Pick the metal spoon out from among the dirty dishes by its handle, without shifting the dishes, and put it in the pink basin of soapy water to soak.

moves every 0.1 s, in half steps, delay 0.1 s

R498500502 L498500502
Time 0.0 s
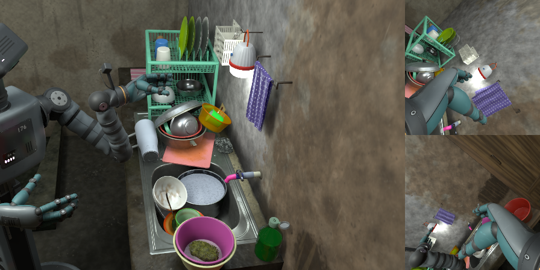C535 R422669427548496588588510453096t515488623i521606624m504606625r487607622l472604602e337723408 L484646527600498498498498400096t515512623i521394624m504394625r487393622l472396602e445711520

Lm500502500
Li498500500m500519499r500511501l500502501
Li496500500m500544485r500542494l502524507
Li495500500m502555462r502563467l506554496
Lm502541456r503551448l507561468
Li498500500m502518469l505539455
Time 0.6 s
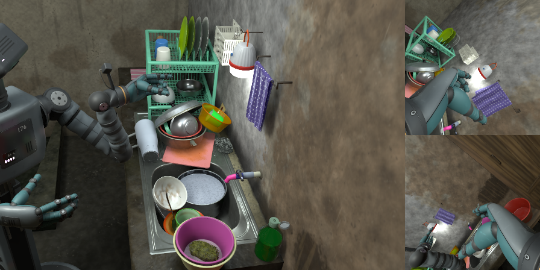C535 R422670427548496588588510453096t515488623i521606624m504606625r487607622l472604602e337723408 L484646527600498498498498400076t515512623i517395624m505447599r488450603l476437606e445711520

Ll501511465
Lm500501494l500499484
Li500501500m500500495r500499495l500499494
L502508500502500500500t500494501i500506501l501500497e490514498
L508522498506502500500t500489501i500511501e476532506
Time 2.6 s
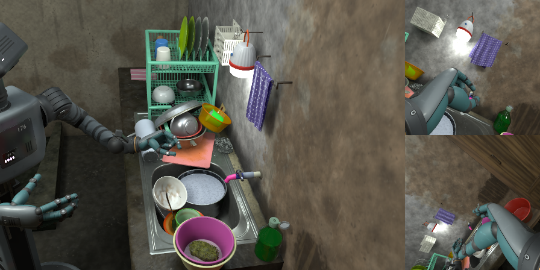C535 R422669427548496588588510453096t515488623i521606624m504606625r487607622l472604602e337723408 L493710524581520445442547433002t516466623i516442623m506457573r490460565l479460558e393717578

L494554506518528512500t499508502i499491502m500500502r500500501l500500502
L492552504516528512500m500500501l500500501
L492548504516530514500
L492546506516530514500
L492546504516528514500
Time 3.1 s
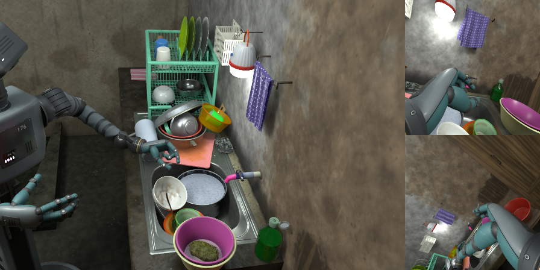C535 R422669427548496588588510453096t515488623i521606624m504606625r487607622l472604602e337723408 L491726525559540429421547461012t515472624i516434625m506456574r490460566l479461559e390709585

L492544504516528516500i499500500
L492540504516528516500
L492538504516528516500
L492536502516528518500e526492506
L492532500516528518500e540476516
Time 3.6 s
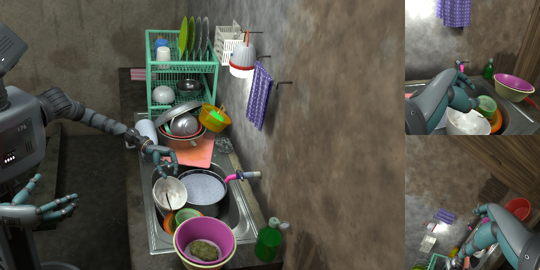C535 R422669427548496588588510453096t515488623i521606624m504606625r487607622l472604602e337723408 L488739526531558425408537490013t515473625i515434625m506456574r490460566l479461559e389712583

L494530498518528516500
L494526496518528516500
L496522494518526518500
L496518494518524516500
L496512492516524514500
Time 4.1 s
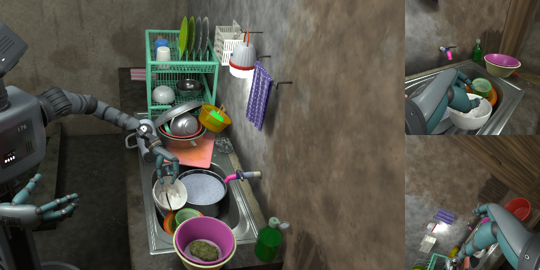C535 R422669427548496588587510453096t515488623i521606624m504606625r487607622l472604602e337723408 L486747525501573431404520521013t515473625i515434625m506456574r490460566l479461559e401705586

L498508492514520512500
L500502494512514508500
hold
L496498500502502500500
hold
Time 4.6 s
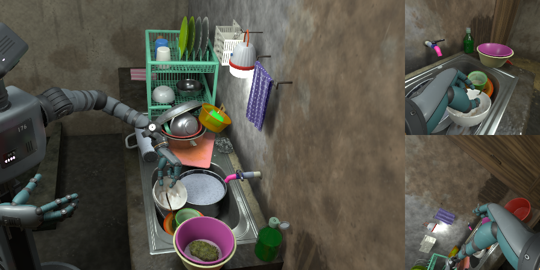C535 R422669427548496588588510453096t515488623i521606624m504606625r487607622l472604602e337723408 L486749524486579440407510535013t515473625i515434625m506456574r490460566l479461559e411700587

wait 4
L496498498
hold
hold
hold
L500508496
L504520490
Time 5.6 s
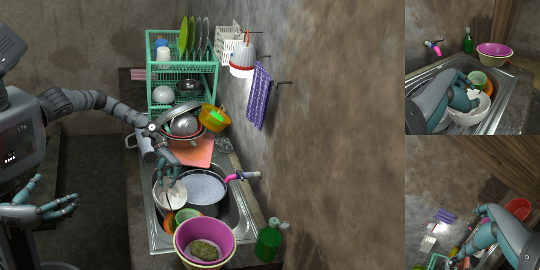C535 R422669427548496588588510453096t515488623i521606624m504606625r487607622l472604602e337723408 L486749524486579440407510535013t515473625i515434625m506456574r490460566l479461559e411700587

L508530484
L508534480
L504530480
L502524484
L500512492
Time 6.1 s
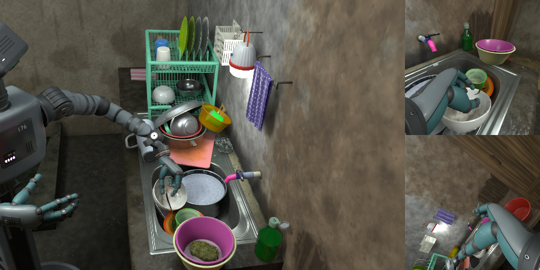C535 R422669427548496588587510453096t515488623i521606624m504606625r487607622l472604602e337723408 L488758519485579440407510535013t515473625i515434625m506456574r490460566l479461559e415705582

hold
hold
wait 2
L498498498t500494500i500504500
hold
Li500504500
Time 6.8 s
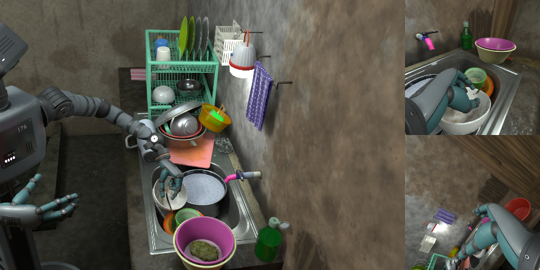C535 R422669427548496588587510453096t515488623i521606624m504606625r487607622l472604602e337723408 L488759518486579440407510535012t515472625i515434625m506456574r490460566l479461559e415706582

Lt500495500i501504500
Lt500495500i501504500
Lt500495500i501505500
Lt500495500i500504500
Lt500495500i500504500
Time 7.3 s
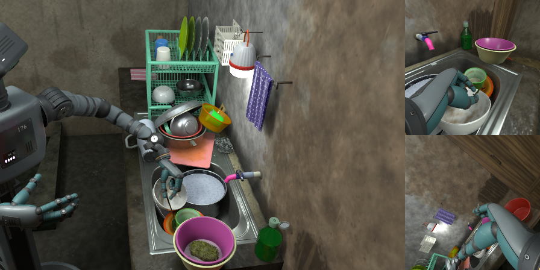C535 R422669427548496588588510453096t515488623i521606624m504606625r487607622l472604602e337723408 L488759518486579440407510535000t515463625i516441625m506456574r490460566l479461559e415706582

Lt500495500i500505500
Lt500498499i500501499
Lt501494498i501505498m500500499r500500499l500500499
Lt501489496i502509496m500500497r500500497l501500497
Lt501488496i502511496
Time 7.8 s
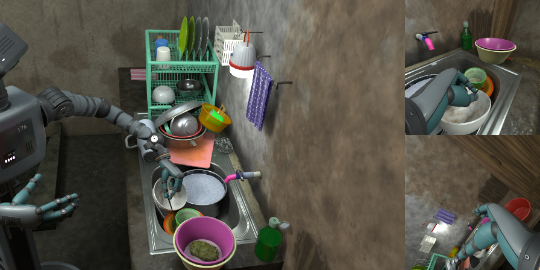C535 R422669427548496588588510453096t515488623i521606624m504606625r487607622l472604602e337723408 L488759518486579440407510535000t515460625i516444625m506456574r490460566l478461559e415706582

Lm500500497r500500497l501499497
Lm500500497r500500497l501500498
Lm500500497l500500498
Lm500500497r500500497l500500498
hold
Lm500500497r500499497l500499498
hold
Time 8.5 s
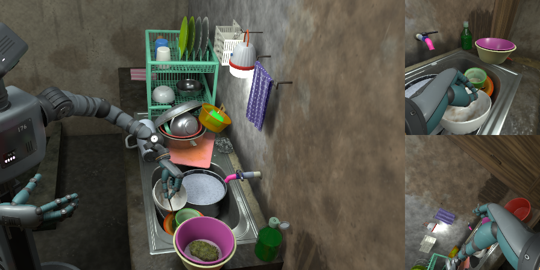C535 R422669427548496588588510453096t515488623i521606624m504606625r487607622l472604602e337723408 L488759518486579440407510535000t515459624i516445625m506456568r491460559l479460554e415706582

hold
Lm500500497r499499498l500499499
Le498508496
Le492520490
L496498498500496500500t502489496m500499499r500498499l500499499e490518492
L496494494500492500500e492508498
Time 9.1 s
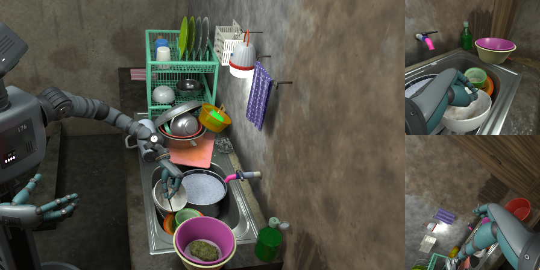C535 R422669427548496588588510453096t515488623i521606624m504606625r487607622l472604602e337723408 L488759518487579440406510534000t515459624i517445625m506456563r490458556l478458551e413709581

L496492490500486500500e492496506
L494490488500478500500e496480516
L494490486502474502500e502468520
L494488484500476502500e504474514
L492488482498476500500e490502502
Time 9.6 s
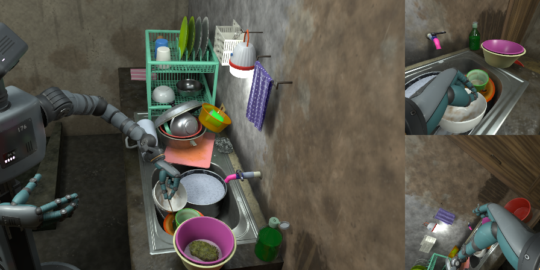C535 R422669427548496588588510453096t515488623i521606624m504606625r487607622l472604602e337723408 L488757515497579439402509517000t515458624i516445625m506455563r490457556l478458551e412705584

L492486484500474500500e464546484
L494480484500472500500e452572466
L496472480500472498500
L496454476500476498500
L496428474500486500500
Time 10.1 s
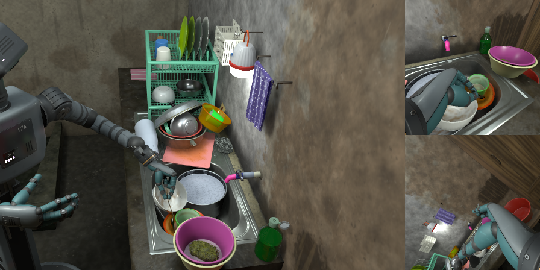C535 R422669427548496588588510453096t515488623i521606624m504606625r487607622l472604602e337723408 L487751510512578439401510492000t516457624i516445625m506455563r490457556l478458551e403716578

L498412474498492504500
L504410476494484510500
L508416476492474516500
L510426474490470518500
L512436472490470518500
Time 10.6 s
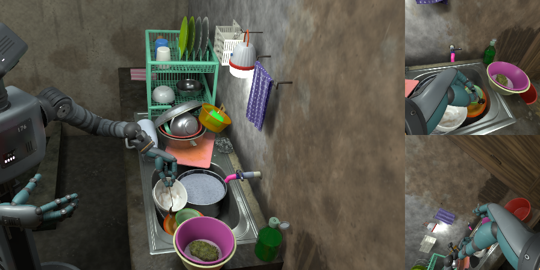C535 R422669427548496588587510453096t515488623i521606624m504606625r487607622l472604602e337723408 L489728502517577438403500474000t516457624i516445625m506455563r490457556l478458551e411720571

L516444470490470518500
L520450466490470516500
L522456462488470518500t501492497i502511496
L524460458488470518500
L526466454490470516500
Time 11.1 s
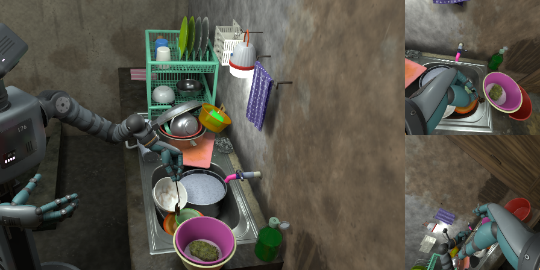C535 R422669427548496588587510453096t515488623i521606624m504606625r487607622l472604602e337723408 L495714493522573436417480448000t516457624i517445625m506455563r490457556l478458551e432718555

L528472448490470516500
L530478442488470518500
L530484440488470516500
L528494442490474514500e524470426
L524502446492478512500
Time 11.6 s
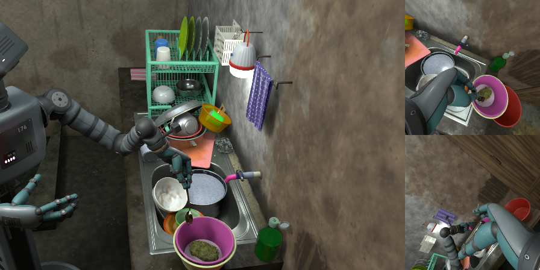C535 R422670427548496588587511453096t515488623i521606624m504606625r487607622l472604602e337723408 L504708477529571436440462430000t516458624i517445625m506455563r490457556l478458551e445712531

L516504460494484508500
L508504476496492504500
L502502492498496500500
hold
hold
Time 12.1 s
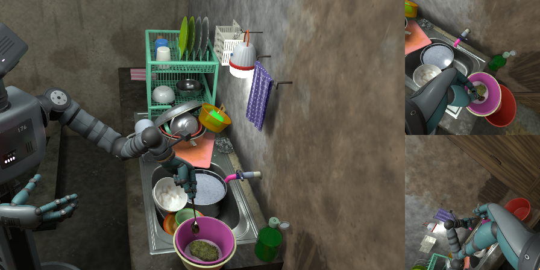C535 R422670427548496588587510453096t515488623i521606624m504606625r487607622l472604602e337723408 L508709469532571437450456425000t516458624i517445625m506455563r490457556l478458551e447708520

hold
hold
hold
hold
L500500504
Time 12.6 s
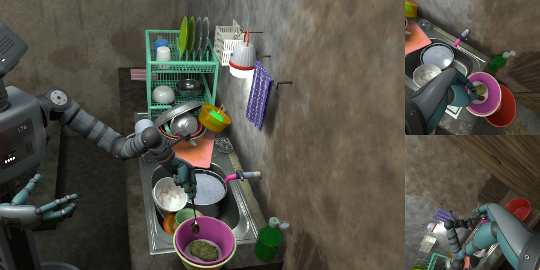C535 R422670427548496588588510453096t515488623i521606624m504606625r487607622l472604602e337723408 L508709469532571437450456426000t516458624i517445625m506455563r490457556l478458551e447708520

hold
L498498502
hold
hold
L498508498
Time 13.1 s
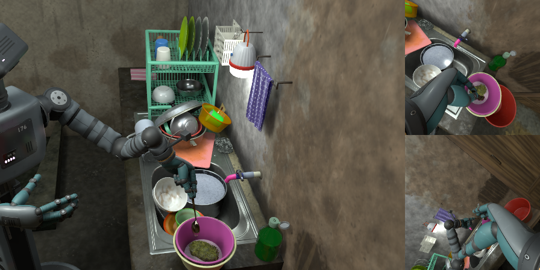C535 R422669427548496588588510453096t515488623i521606624m504606625r487607622l472604602e337723408 L508709469532571437450456426000t516458624i517445625m506455563r490457556l478458551e447708520

L500518494
L502534488
L504550484
L504562484
L504564488
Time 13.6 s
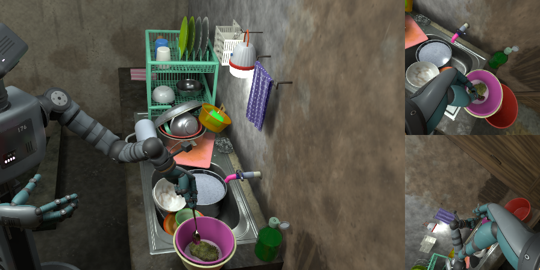C535 R422670427548496588588510453096t515488623i521606624m504606625r487607622l472604602e337723408 L509719466532571437450456426000t516458624i517445625m506455563r490457556l478458551e445711520

L502560492
L500552496
L498538498
L498526500e498504506
L496520504
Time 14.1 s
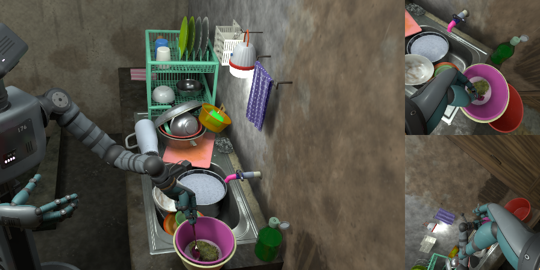C535 R422669427548496588588510453096t515488623i521606624m504606625r487607622l472604602e337723408 L510733464532570437449456426000t516458624i517445625m506455563r490457556l478458551e440717520

L496516508
L496516510
L494514514
L492510516
L492510516
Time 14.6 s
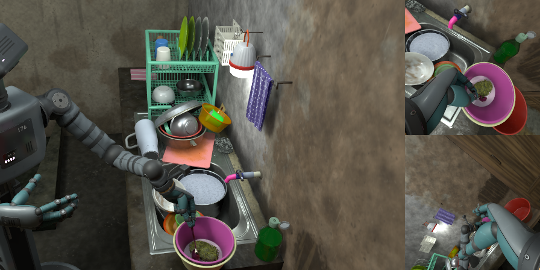C535 R422669427548496588588510453096t515488623i521606624m504606625r487607622l472604602e337723408 L509738466532570437449456426000t516458624i517445625m506455563r490457556l478458551e439719523

L494510516
L492510516
L494506510
hold
hold
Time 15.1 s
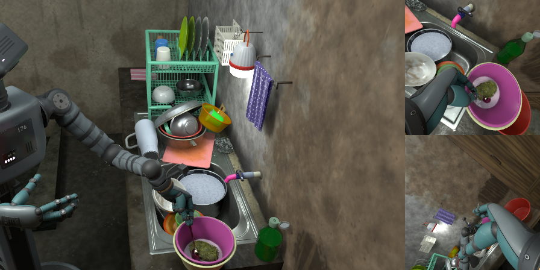C535 R422669427548496588588510453096t515488623i521606624m504606625r487607622l472604602e337723408 L508740469532570437449456426000t516458624i517445625m506455563r490457556l478458551e437721527

L498500502t501492498i501509497
L498500504t500497499i500504499
L498498506t500501500i500499500
L496496504
L496494504t500502500i500498500
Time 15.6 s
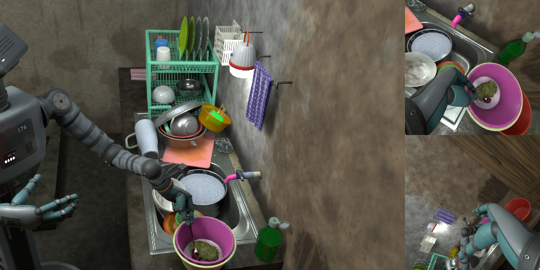C535 R422670427548496588588510453096t515488623i521606624m504606625r487607622l472604602e337723408 L507740470532570437449456426000t516459624i517444625m506455563r490457556l478458551e437721527

L496492506t500502500i500498500
L494486512t500505500i500496500m500500501
L492476516t500512500i499490500m500499504r500501502l500500503
L486460524t500517500i499485500m500501507r500502506l501502505
L482446534t499518500i498483500m500501504r500502504l501503506
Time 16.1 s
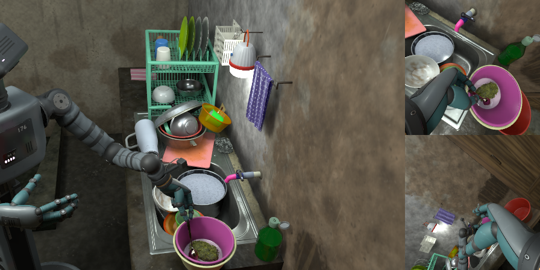C535 R422669427548496588588510453096t515488623i521606624m504606625r487607622l472604602e337723408 L506736473532570437450456426007t516468624i516436625m506455565r490457557l478458552e437721529

L478436542i499490500m500502505r500502506l500501503
L476430546m500501505r500501505l500500502
L478432544l500500502e518478520
L480442538t500501500m500500503
L484458528r500500501
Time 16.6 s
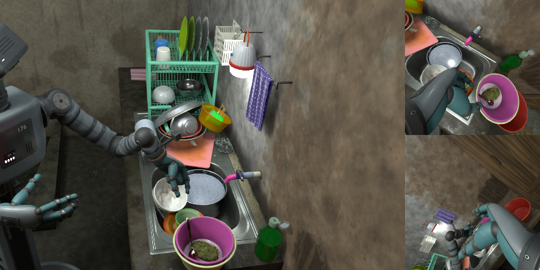C535 R422669427548496588588510453096t515488623i521606624m504606625r487607622l472604602e337723408 L500718484532570437450456426028t515483624i515424625m506457573r490460565l478460558e440717535

L490472516502500502500l501500501
L494486508
L496496504500500500500
L498500502l500501501
hold
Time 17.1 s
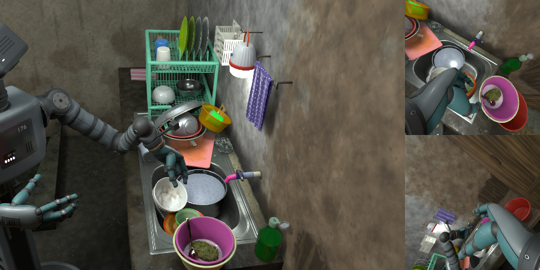C535 R422670427548496588588510453096t515488623i521606624m504606625r487607622l472604602e337723408 L499713487532571437450456425028t515483624i515424625m506457574r490460566l479460559e441715537

hold
hold
hold
hold
hold
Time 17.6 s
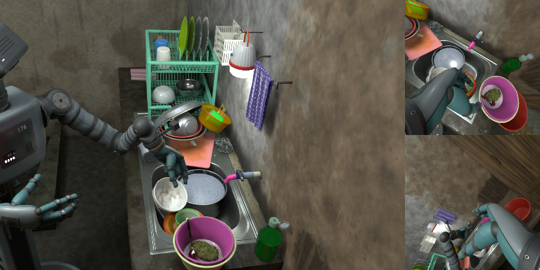C535 R422669427548496588588510453096t515488623i521606624m504606625r487607622l472604602e337723408 L499713487532571437450456425028t515483624i515424625m506457574r490460566l479461560e441715537

hold
hold
hold
hold
hold
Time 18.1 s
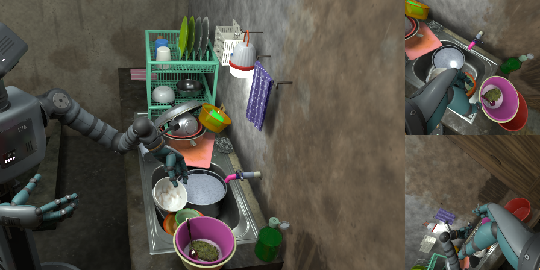C535 R422669427548496588588510453096t515488623i521606624m504606625r487607622l472604602e337723408 L499713487532571437450456425028t515483624i515424625m506457574r490460566l479461560e441715537

hold
hold
hold
hold
hold
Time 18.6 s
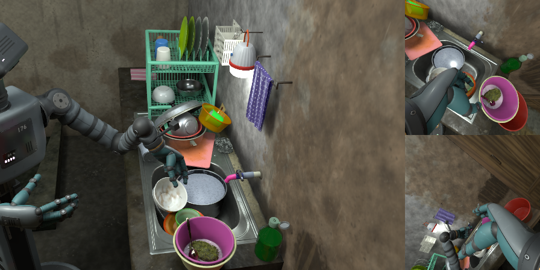C535 R422669427548496588588510453096t515488623i521606624m504606625r487607622l472604602e337723408 L499713487532571437450456425028t515483624i515424625m506457574r490460566l479461560e441715537

done
